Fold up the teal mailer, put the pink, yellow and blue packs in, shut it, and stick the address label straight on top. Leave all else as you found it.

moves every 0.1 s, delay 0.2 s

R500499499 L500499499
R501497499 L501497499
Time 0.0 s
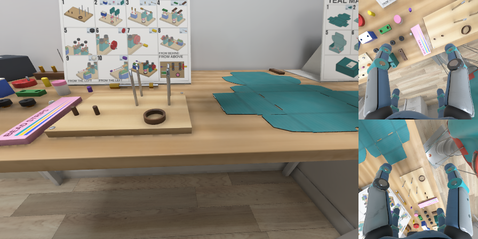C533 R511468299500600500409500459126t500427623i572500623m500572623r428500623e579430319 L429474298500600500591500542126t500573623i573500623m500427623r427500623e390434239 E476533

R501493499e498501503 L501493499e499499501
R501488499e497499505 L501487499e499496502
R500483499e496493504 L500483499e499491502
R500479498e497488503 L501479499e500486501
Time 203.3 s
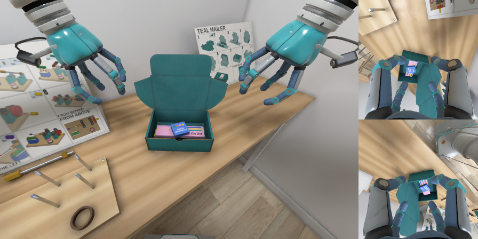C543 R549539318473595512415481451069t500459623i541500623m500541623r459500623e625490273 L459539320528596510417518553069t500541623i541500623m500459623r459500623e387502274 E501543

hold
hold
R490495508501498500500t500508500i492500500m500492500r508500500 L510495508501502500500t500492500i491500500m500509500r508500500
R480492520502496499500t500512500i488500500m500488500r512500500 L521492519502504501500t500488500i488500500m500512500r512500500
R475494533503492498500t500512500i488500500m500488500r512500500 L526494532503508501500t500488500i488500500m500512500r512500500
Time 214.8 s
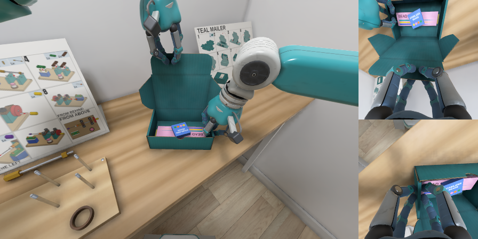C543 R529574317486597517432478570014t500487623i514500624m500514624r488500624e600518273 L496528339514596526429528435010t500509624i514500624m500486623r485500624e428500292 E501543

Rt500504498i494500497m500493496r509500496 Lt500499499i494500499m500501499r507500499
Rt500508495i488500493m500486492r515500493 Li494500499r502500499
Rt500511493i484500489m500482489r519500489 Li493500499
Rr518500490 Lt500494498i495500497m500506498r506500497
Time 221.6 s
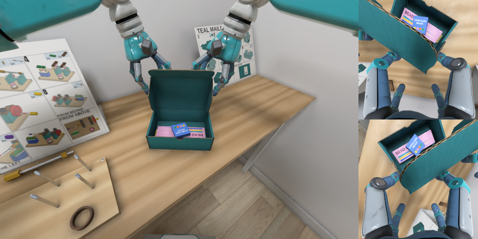C543 R525547340473596504478489597090t500448623i552500623m500552623r448500623e590504286 L484547342528596503473510404090t500552623i552500623m500448623r448500623e421507287 E501543

hold
Lt500501500
R500499498 L500499498501500500500
R500501493502501501500 L500501493503500499500
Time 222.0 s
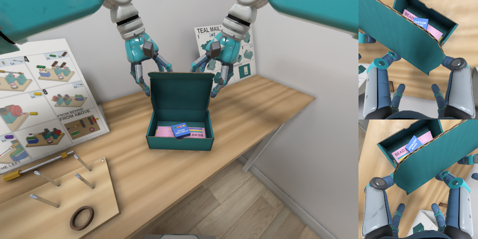C543 R525547340472596504478489597091t500447623i552500623m500552623r448500623e590504286 L484547341528596502473510404090t500552623i552500623m500448623r448500623e421507287 E501543

R501503487504501501500e513506492 L500504488504499498500
R501504484504501501500 L500505485504499498500
R501505485504501501500t500501500 L501505485504500499500
R500508486505501501500 L500507486505500499500
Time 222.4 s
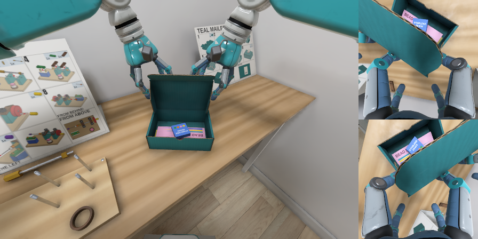C543 R525548336471595508479485597091t500447623i552500623m500552623r448500623e594507283 L484549338529595507474515405091t500553623i552500623m500448623r448500623e417511284 E501543

R500508487506501501500 L500508487506499498500t500499500
R499509487506501501500 L499510487506499498500
R499510487506501501500 L499510487506499499500
R500511489506501501500 L500511489506499499500
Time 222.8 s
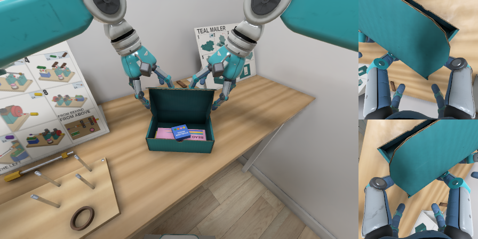C543 R525552331470594516481478596091t500448623i552500623m500552623r448500623e599512278 L484552333531594514475523406091t500552623i552500623m500448623r448500623e412516279 E501543

R500511491506501502500 L500512491505499498500
R500512492506501502500 L499513492505499498500
R501512493506501501500 L498513493505499499500
R503512495505501501500 L497513495505500499500
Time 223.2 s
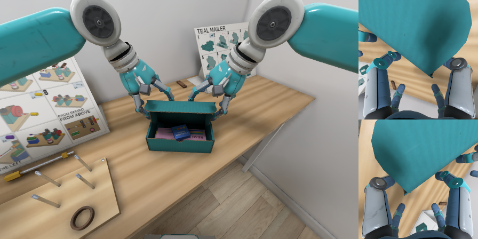C543 R525558327469592525483469593091t500448623i552500623m500552623r448500623e602517273 L484558329533592522477531408090t500552623i552500623m500448623r448500623e409521273 E501543

R504510496504501501500 L495511496504500499500
R508507497502500501500 L491507497503500499500
R512504497 L488504498i497500500
R512504497 L488505499
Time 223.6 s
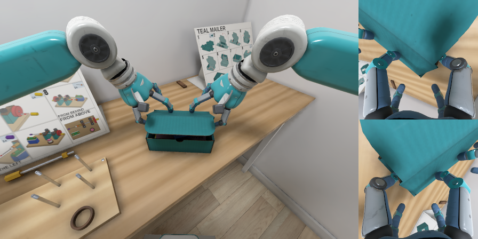C543 R526563325468589531484462591091t500448623i552500623m500552623r448500623e605520268 L482563327535589529478538410090t500552623i554500623m500448623r448500623e406525268 E501543

R510507497 L490508498i496500500
R506510498 L493511498
R503511499 L496512499
R501507499 L499507500i496500500
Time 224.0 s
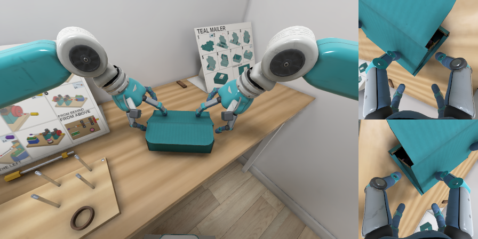C543 R531566324467589531484462591090t500448623i552500623m500552623r448500623e608521266 L477566326535589529478538410090t500552623i553500623m500448623r448500623e403525265 E501543

R500502500
hold
hold
hold
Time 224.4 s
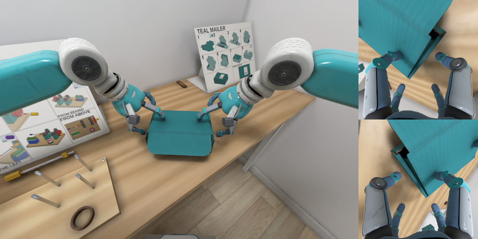C543 R532569324467589531484462591090t500448623i552500623m500552623r448500623e608522265 L477569327535589529478538410090t500552623i552500623m500448623r448500623e403526265 E501543

hold
R502491503500498499500t500492500i509500500m500509500r492500500 L496490503500502503500t500492500i490500500m500508500r508500500
R504482508500495499500t500483500i517500500m500517500r483500500 L491480507500505505500t500488500i487500501m500512500r512500500
R507474513501493498500t500482500i517500500m500518500r482500500 L487468512499508508500i487500500m500512500r512500500
R509468516501492497500t500489500i513500500m500513500r487500500 L484462511500512511500t500493500i488500500m500512500r512500500e492469525
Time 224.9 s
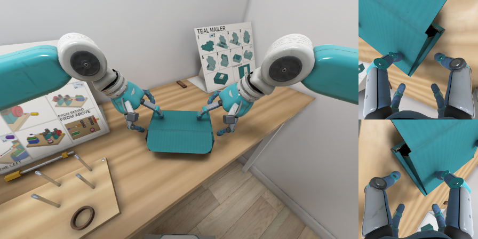C543 R532566326467589530480462591107t500440624i560500624m500560624r441500624e608519267 L475565328533590528473537411077t500545623i545500623m500454623r454500623e402523268 E501543

R506465519499493498500t500495500 L481468495502519514500t500496500i499500500m500504500r504500500
R501467521497495500500t500497500m500502500r498500500 L479481474504524517500t500495499i494500499m500507499r507500499
R489472523494502503500t500499500 L484494453504521515500t500497500i497500500m500504500r503500500
R478479523491509506500 L493504440503514511500t500495500i495500500m500504500r504500500
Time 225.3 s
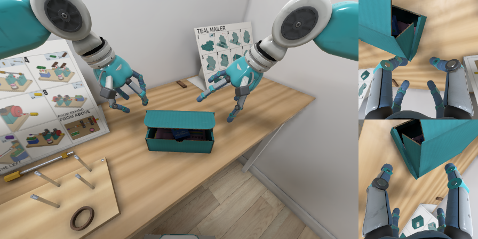C543 R535554333466590526471464589126t500428624i573500623m500573623r427500623e609512272 L468554328522595524449532420062t500538623i537500623m500463623r463500623e398513274 E501543

R469485524489515508500 L501509434501508507500t500499500i498500500m500502500r502500500
R464490524487519510500 L508510434500504504500t500494499i491500498m500509498r510500498
R463494522487519510500 L522510446499502503500t500499500i498500500m500503500r502500500
R464498518488517509500 L536510462498501504500t500494499i493500498m500508498r507500498
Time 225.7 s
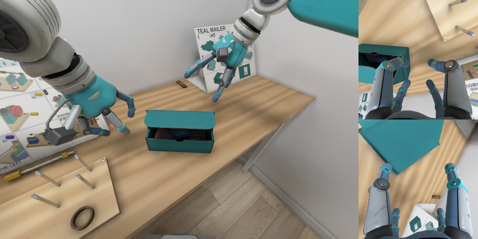C543 R522545345459590518494478597126t500428624i573500623m500573623r427500623e594507284 L466557298512596524429525434051t500533623i531500622m500469623r469500623e391516267 E501543

R466504513489515509500 L545509477497500505500t500501501i503500501m500496501r497500501
R468509507490513508500 L548509487496500504500
R470512502492510506500 L548509492496500504500
R474514498494507504500 L546508493497500504500
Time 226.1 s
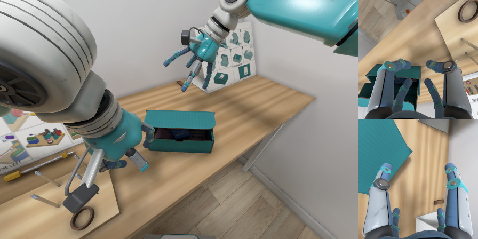C543 R506547351451586512518496598126t500428624i573500623m500573623r427500623e577506287 L484562286506598520427518433048t500532623i530500623m500470623r470500623e411524271 E501543

R480512497495506503500 L538506494498500503500
R486508498497504503500 L527503496499500502500i501500500r499500500
R492504499499502502500 L514501497499500501500
R497501499
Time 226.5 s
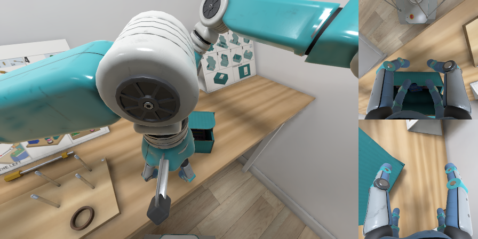C543 R497553350448585510527505596126t500428624i573500623m500573623r427500623e568507287 L501565284501599516427511433051t500532623i532500623m500468623r468500623e430526273 E501543

hold
hold
Rt500490494i505500497m500506497r494500497
Ri506500497
Rt500490494i506500497m500506497r494500497
